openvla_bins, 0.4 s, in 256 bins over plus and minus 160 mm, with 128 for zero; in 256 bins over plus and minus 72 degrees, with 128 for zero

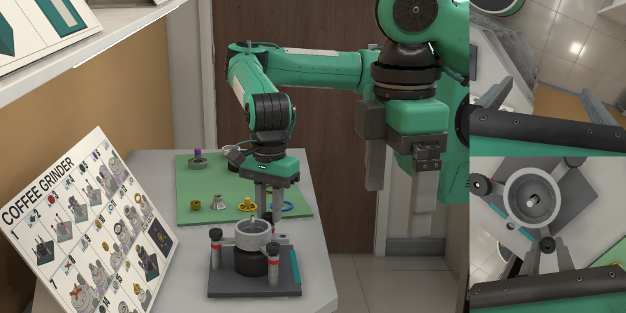R 69 113 1094, 3 94 34, -82 -17 55, 25. L 177 49 608, 3 94 34, 13 33 -93, 110. Camera 1457, -3 -94 -34

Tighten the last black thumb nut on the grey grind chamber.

129 128 128 130 214 158 1 128 128 128 128 128 128 255
